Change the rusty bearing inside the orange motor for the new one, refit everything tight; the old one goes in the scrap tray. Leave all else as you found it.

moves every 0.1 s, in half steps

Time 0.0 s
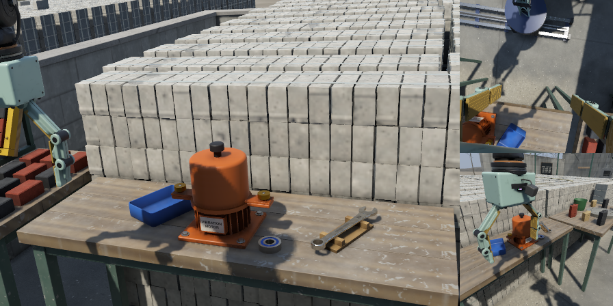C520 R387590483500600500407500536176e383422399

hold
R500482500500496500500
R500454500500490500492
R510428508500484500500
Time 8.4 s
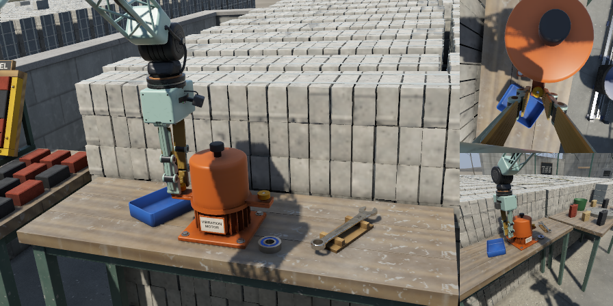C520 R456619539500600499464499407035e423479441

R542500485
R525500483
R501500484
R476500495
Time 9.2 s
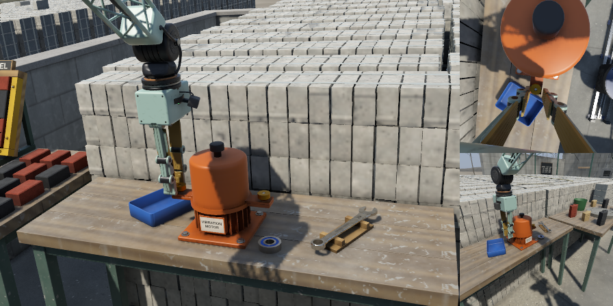C520 R452619539501600500464500407035e422476440

R499500516
R524500505
R537500492
R544500487
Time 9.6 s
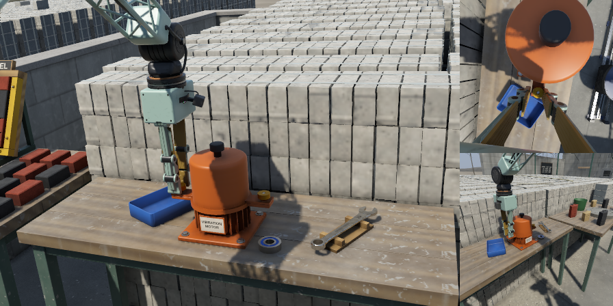C520 R456619539500600499464499407035e423479441

R539500484
R525500483
R501500484
R474500495
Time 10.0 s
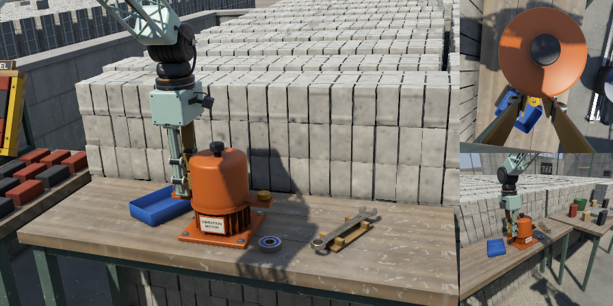C520 R460619536500600500464500407035e426476439

R463498510
R457500519
R461500520
R477502515
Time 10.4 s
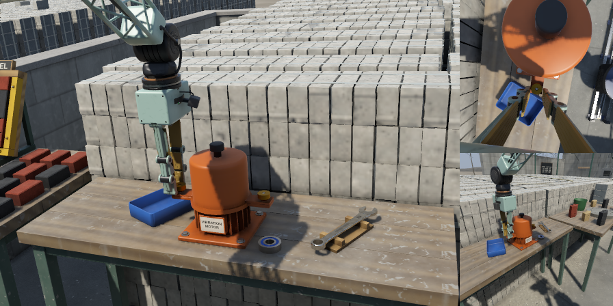C520 R452619540500600500464500407035e422477440

R493500506
hold
hold
R501500504
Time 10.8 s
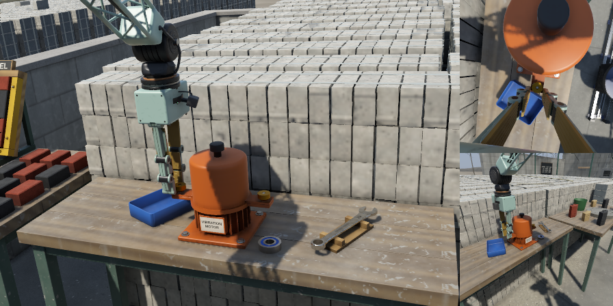C520 R452619540500600500464500407035e421478441

R506500507
R521500502
R535500493
R544500487
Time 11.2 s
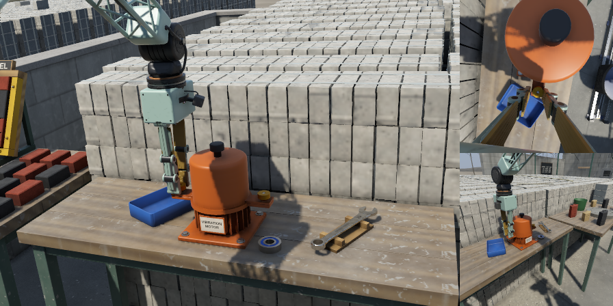C520 R456619539500600499464499407035e423479441

R542500485
R525500483
R505500483
R478500494
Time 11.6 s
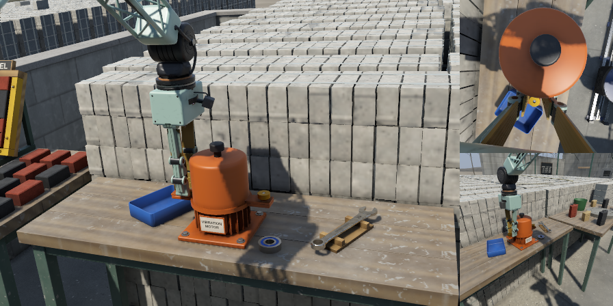C520 R460619535500600500464500407035e427477439

R463500508
R454500516
R458500515
R475500517
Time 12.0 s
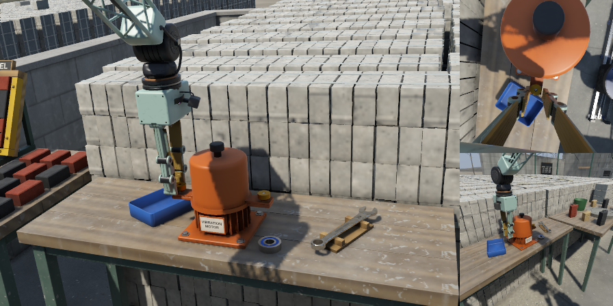C520 R452619539500600500464500407035e422476440

R497500517
R522500508
R537502492
R544500487
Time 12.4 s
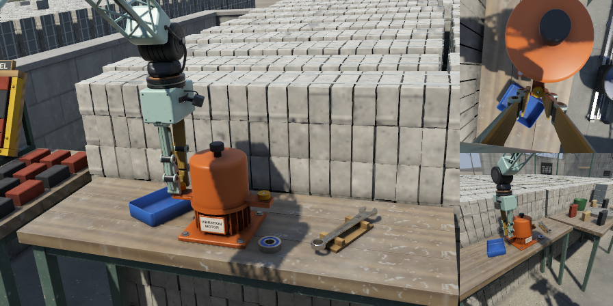C520 R456619539500600499464499407035e423479441

R542502485
R525500484
R504500481
R478498492
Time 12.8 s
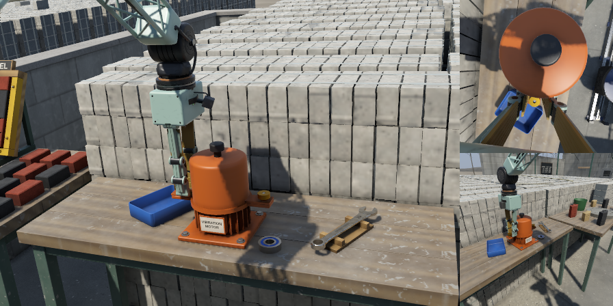C520 R460619535500600500464500407035e427477439

R463498508
R454500514
R458500515
R477500517
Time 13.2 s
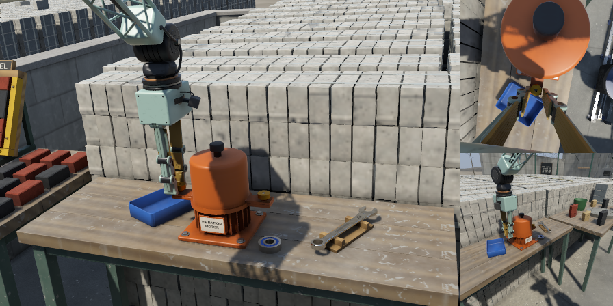C520 R452619539501600500464501407035e422476440

R495500517
R520500508
R535502493
R544502487
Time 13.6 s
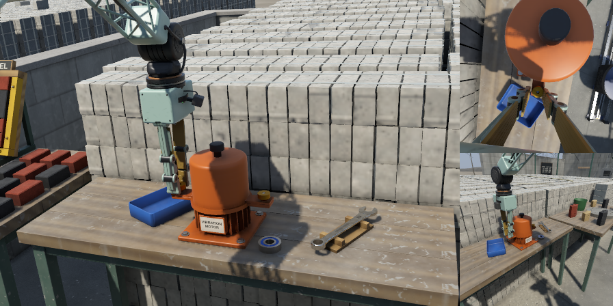C520 R454619539500600499464499407035e423479441

R544502485
R525502483
R505500483
R478498492
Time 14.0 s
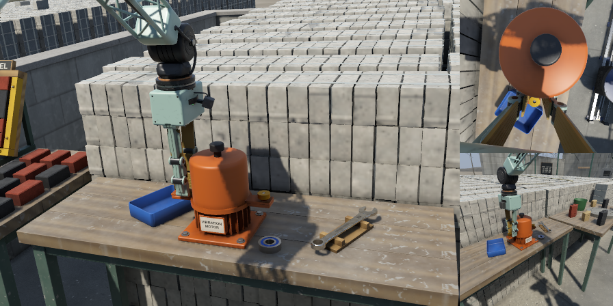C520 R460620535500600500464500407035e427477439

R463498508
R454500516
R456500515
R477500515
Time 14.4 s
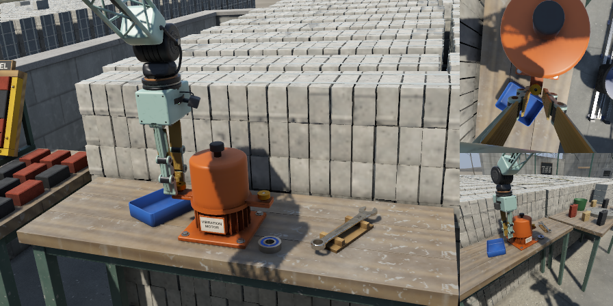C520 R452619539500600500464500407035e422476440

R497500517
R522502508
R535502493
R544500487
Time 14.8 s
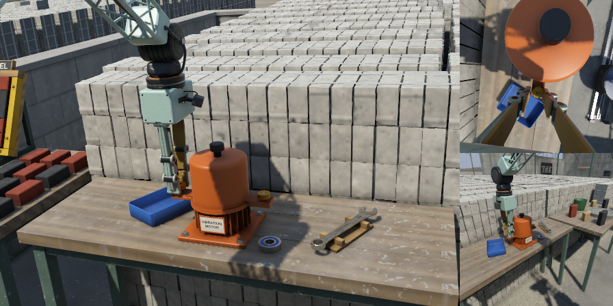C520 R456619539500600499464500407035e423479441

R544500485
R527500482
R502500481
R476498493
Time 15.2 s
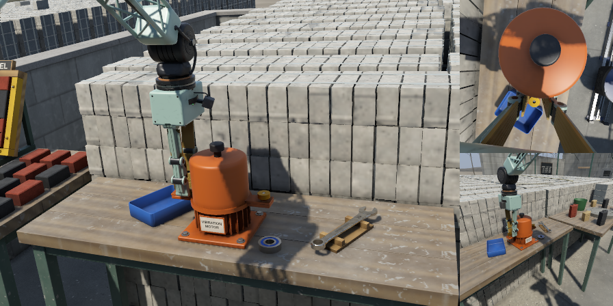C520 R460619536500600501464500407035e427477439

R463498510
R457500517
R462500522
R475502516
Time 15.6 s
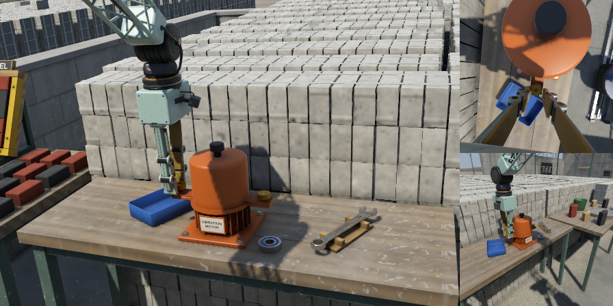C520 R452619539500600500464500407035e422477440

hold
hold
hold
R503500504
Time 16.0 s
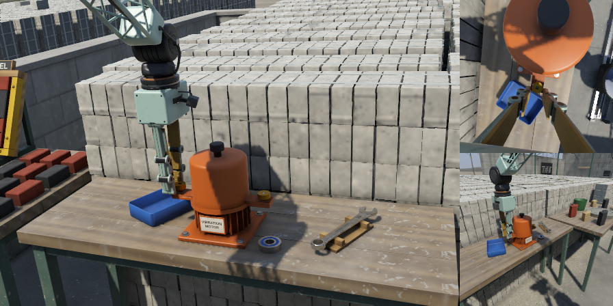C520 R451619540500600500464500407035e421478441

R506500507
R521500502
R535500491
R543500481
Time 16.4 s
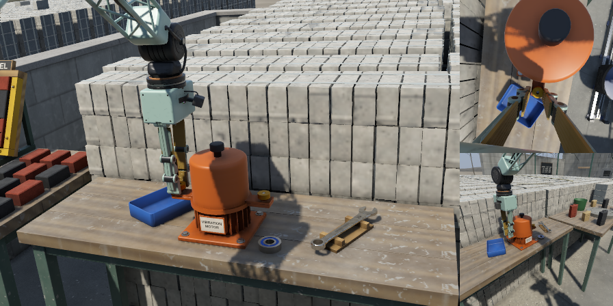C520 R456619539500600500464500407035e423479441

R537500480502504500500
R510496490500516500500
R482492504500530500500
R475494509500538498500
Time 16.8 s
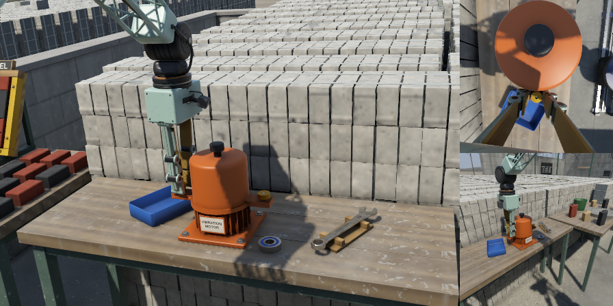C520 R457619538499600500450500413035e425477439

R487496505500544498500
R496498501500558500500
R498500500500572500500
R500498500500580500500
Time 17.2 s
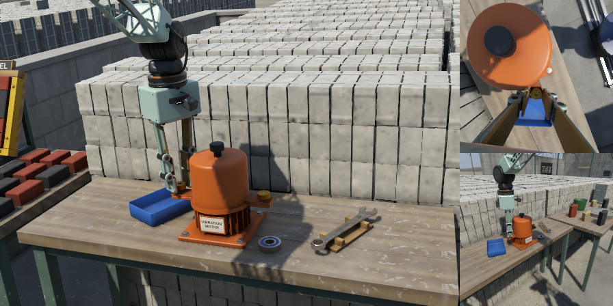C520 R456618538500600500417500445035e424476439

R500500500500582500500
R500500500500564500465
R500500500500530500500
hold
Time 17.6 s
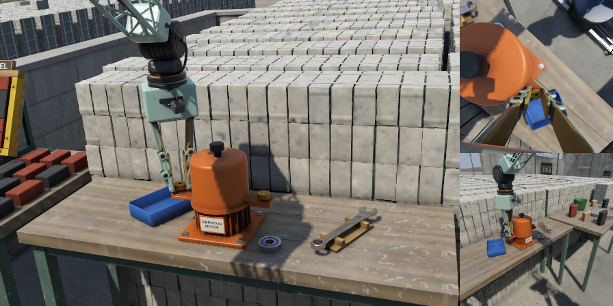C520 R456618538500600500402500479028e423476440

hold
R500500500500478500500
R500500500500446500500
R500500500498424500500
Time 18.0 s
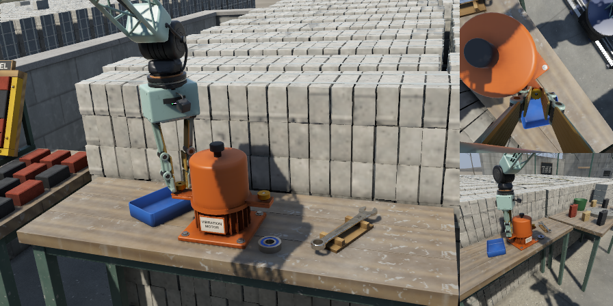C520 R456618538500600500411500454027e423476439

R500498500498418500500
R500498500500418500500
R500498500500416502500
R500498500500416502500
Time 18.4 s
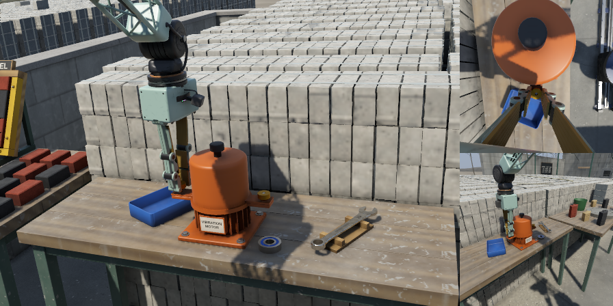C520 R456618538500600500455500411027e424476440

R500498500500418500500
R500496500500418500500
R500498500500418500500
R500500500500418500500
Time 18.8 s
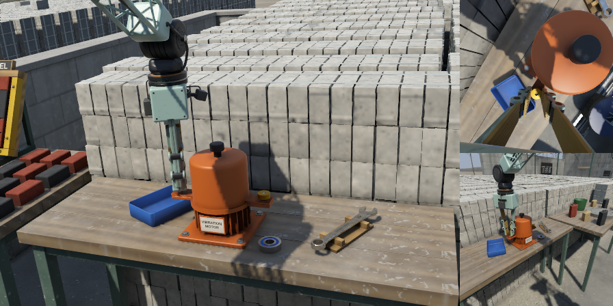C520 R456618538500600500515500401027e424476439

R500498500500416500500
R500496500500416500500
R500498500500436500500
R500498500500470500500
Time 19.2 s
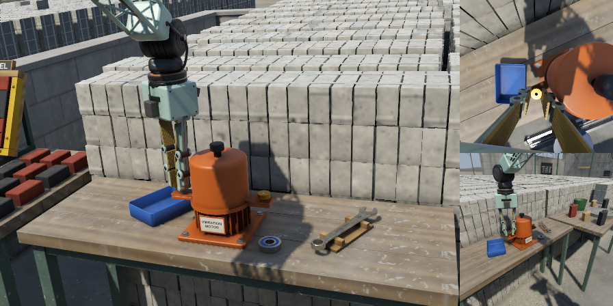C520 R456617538500600500562500422027e424476439

R500500500500492500500
hold
hold
R500472498500508500500
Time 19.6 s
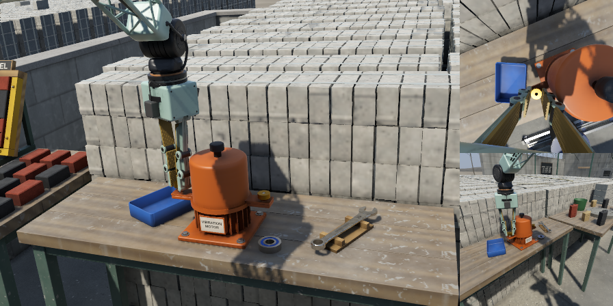C520 R456617538500600500562500422027e424476439

R495448495500514500500
R480448482500522500500
R464478467500526500500
R454510456498530500500
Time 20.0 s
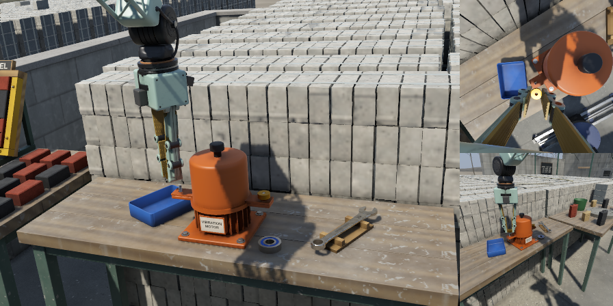C520 R451609533500600501548501412027e421467435

R449532453498532500500
R449556453498536500500
R452564455498536500500
R459570462498536502500
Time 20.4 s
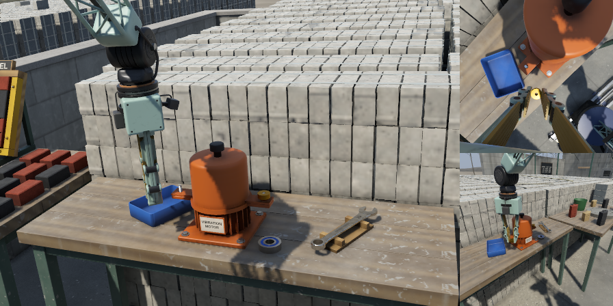C520 R440621523501600501524501403027e415463433

R467580470498536502500
R479584480498536502500
R487582488500532500500
R495564495500520500500
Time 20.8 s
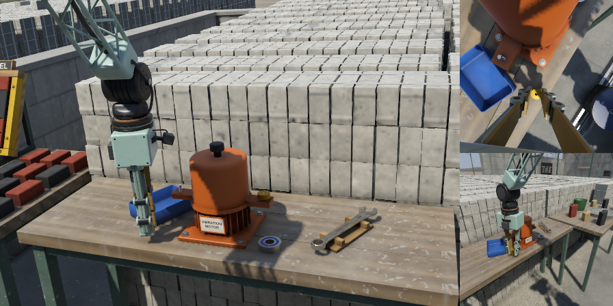C520 R436639519500600500499500400027e415470438

R500540498500506500516
R502516500
hold
hold
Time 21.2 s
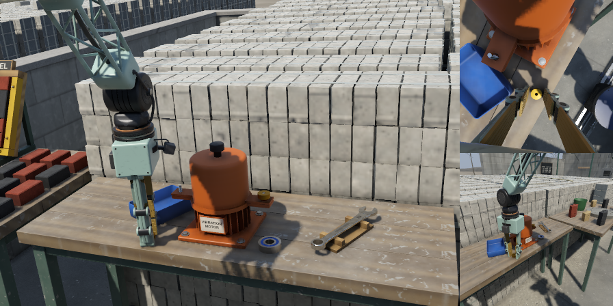C520 R436642519500600500498500400044e415473440

hold
hold
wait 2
R500466500500504500500
R500432500500508500500
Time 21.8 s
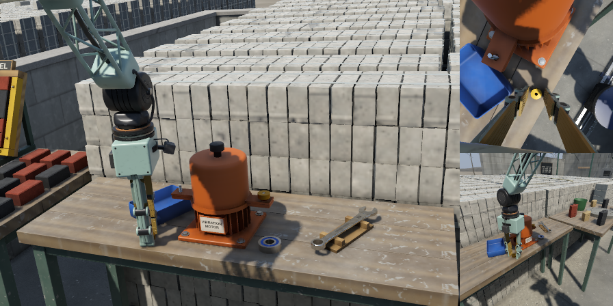C520 R436640519500600500497500400044e415471439

R500402500500512500500
R500398500500518500500
R500392500498522500500
R500388500498522500500
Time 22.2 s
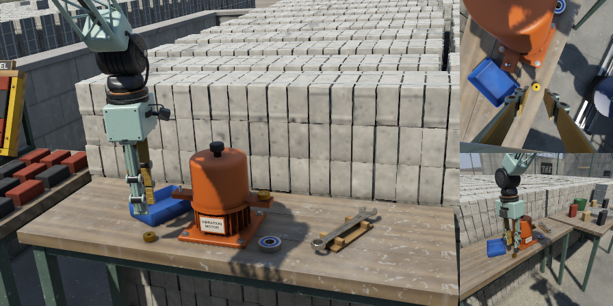C520 R436618519501600501485501401044e413458431

R502390502498522500500
R506392499498522502500
R522396499498522502500
R543404501498522500500
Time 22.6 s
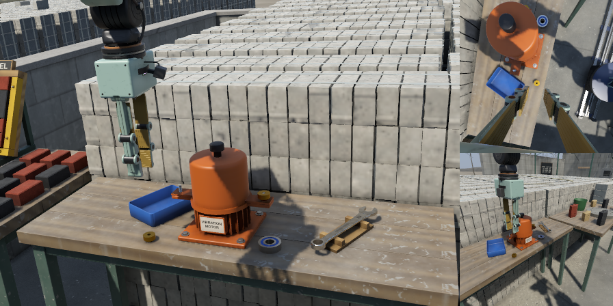C520 R438595519500600501469501405044e412447422

R567422500498522500500
R585442498498522500500
R602468499498522500500
R608484498498522500500
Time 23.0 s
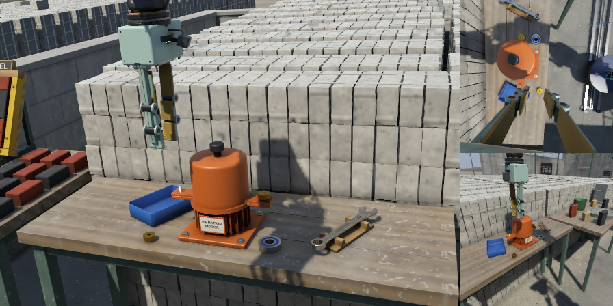C520 R455581519500600500454500411044e420446418

R612494497500522500500
R614498499500522500500
R612496497500522498500
R612502499500522498500
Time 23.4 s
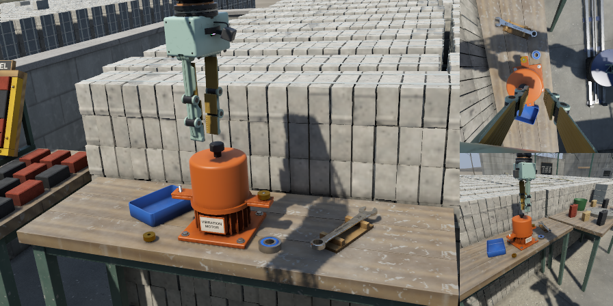C520 R479580519499600500440499420044e433453419

R610512497501520496500
R606530498501522496500
R587558498502522498500
R569582500502522498500
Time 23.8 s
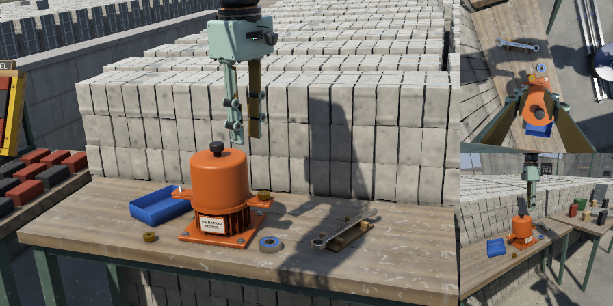C520 R500585519498600500428499431044e446464421

R543602499501522496500
R520606500501520496500
R506588501501516496500
R502566500502510498500
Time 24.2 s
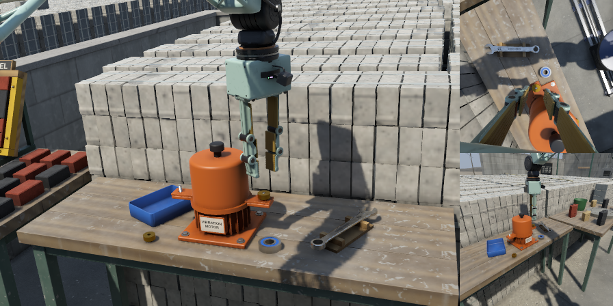C520 R506605519499600499418499443044e452474426

R498536500502504498500
R500518500
hold
hold
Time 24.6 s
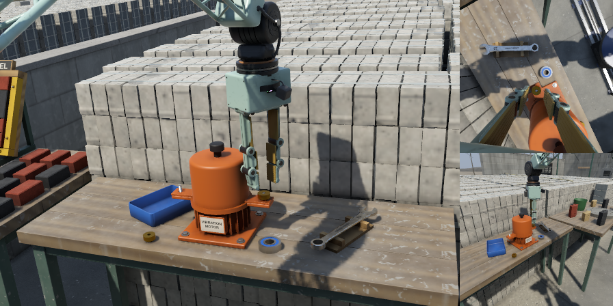C520 R506611518500600500417500444044e452476426

hold
hold
R498512500500516500500
R498524500500532500495
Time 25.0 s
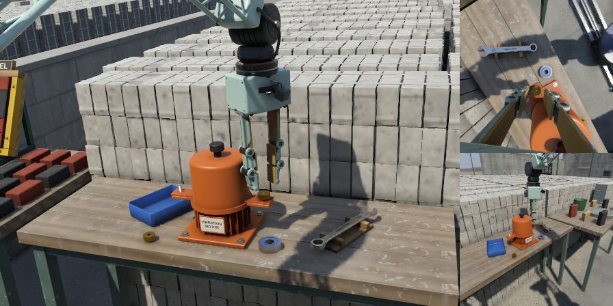C520 R506612518500600500413500451044e452476427

R498530500500538500500
R500528500500538500491
R500526500500538500500
R500526500500536500500
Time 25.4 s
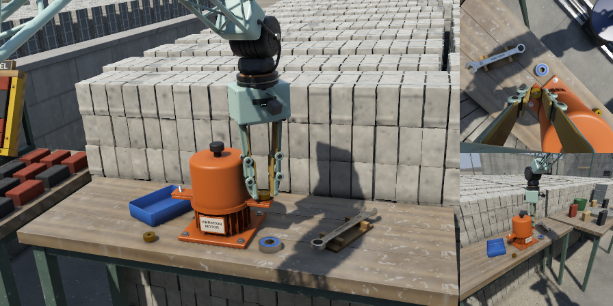C520 R506618518500600500403500477035e453479428

R500516498500522500500
hold
R500500500
R500500500500500500465
hold
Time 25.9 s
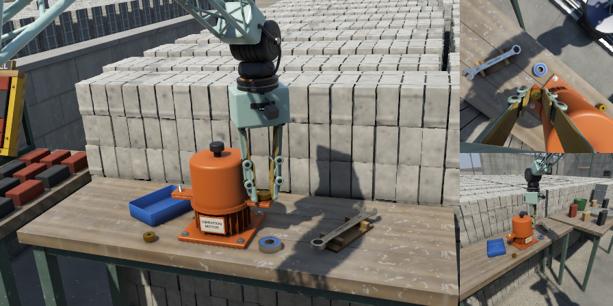C520 R506620518500600500401500484035e453480428

hold
hold
hold
hold
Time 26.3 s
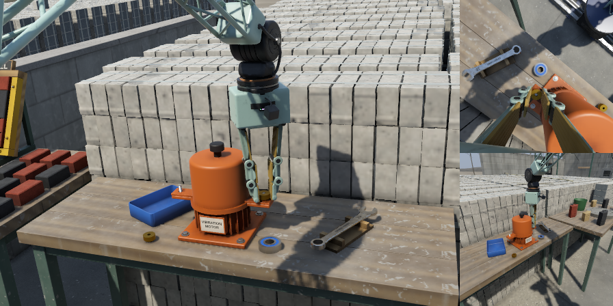C520 R506620518500600500401500484027e453480428

hold
hold
R498498500500466500500
R498498500500434500500
R498498500500420500500
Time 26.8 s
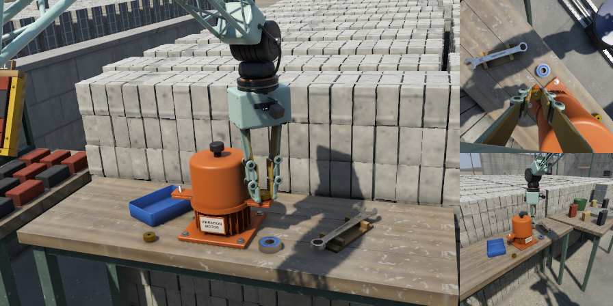C520 R506620518500600500408500461027e453480428

R498498500500418500500
R498498500500418500500
R498498500500418500500
R498498500500426500510
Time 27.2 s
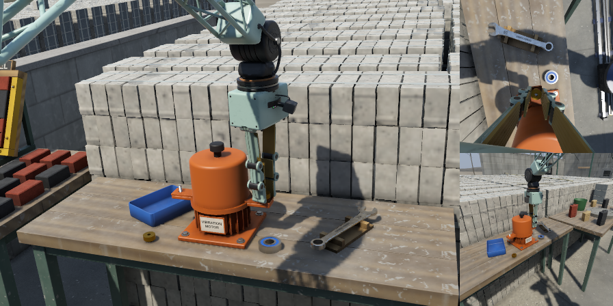C520 R506620518500600500446500416027e453480428

R498498500500454500508
hold
hold
R496502503
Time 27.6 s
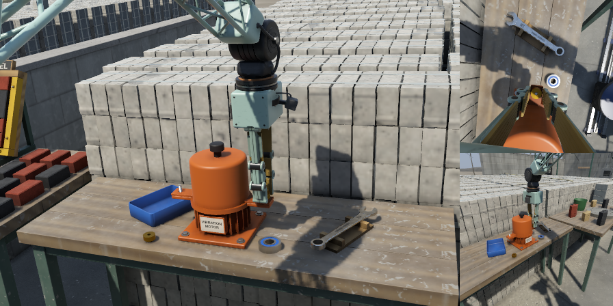C520 R506619519500600500464500407035e453480428

R482502510
R476500513
R498498509
R530500496
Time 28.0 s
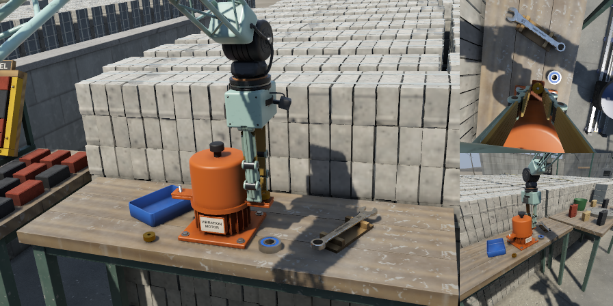C520 R503619521501600500464500407035e451480430

R544502487500500502500
R541500483
R523500481
R500500482
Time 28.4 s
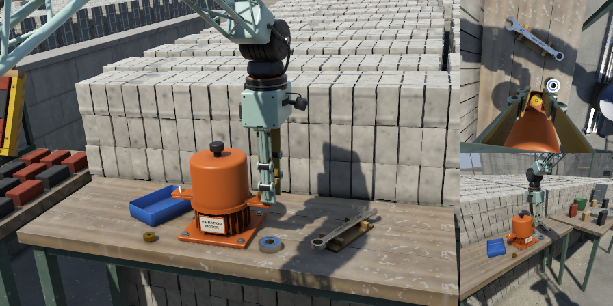C520 R511619517499600500464499407035e456482428

R476500495
R463500508
R454500514
R458500515
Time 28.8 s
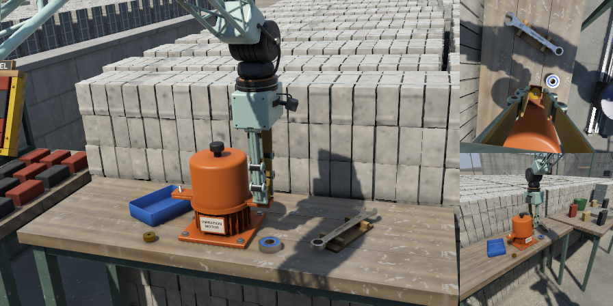C520 R505619518500600501464501407035e452478428

R477500517
R499502515
R524502505
R537502492
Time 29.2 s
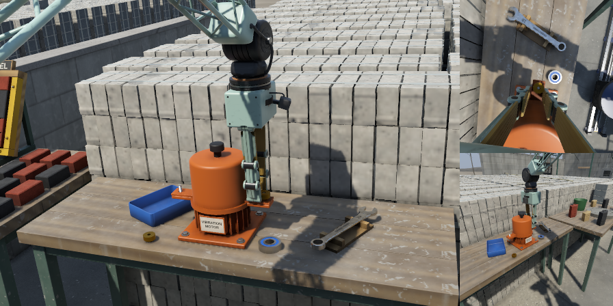C520 R503620521500600499464499407036e451481430

R544500485
R539500484
R521500481
R501498484
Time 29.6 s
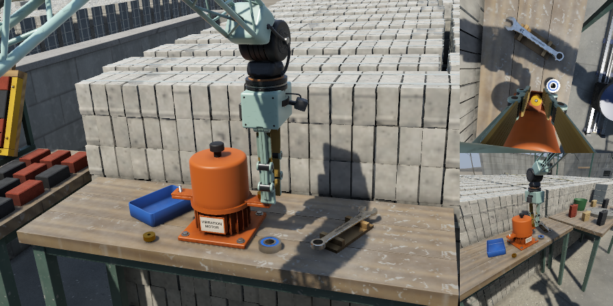C520 R511620517499600500464499407035e456482428

R476498495
R463500508
R454500514
R458500515
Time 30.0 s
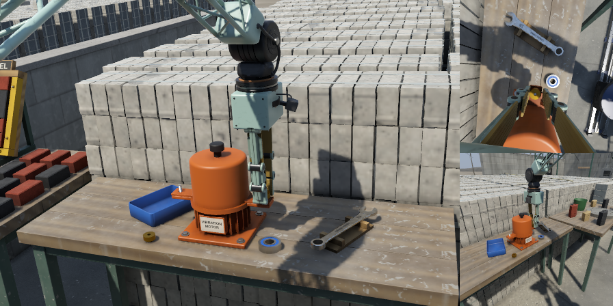C520 R505619518500600501464501407036e452478428

R477500517
R497500515
R522502506
R537502492
